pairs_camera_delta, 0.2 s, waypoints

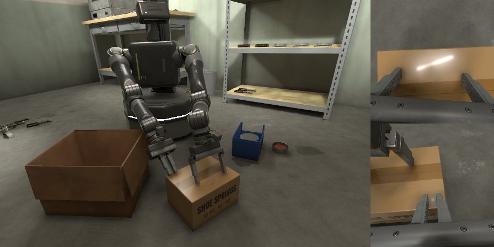R -53 183 761, 46 83 -31, -82 25 -52, 14. L 95 190 731, 22 97 4, -88 22 -41, 110. Camera 616, -4 -92 -39

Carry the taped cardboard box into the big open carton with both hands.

R: position x=-6 y=-1 z=+10 rotation rx=+5.6 ry=-2.7 rz=+3.1 | L: position x=-8 y=+7 z=+16 rotation rx=+1.9 ry=+1.3 rz=+1.8
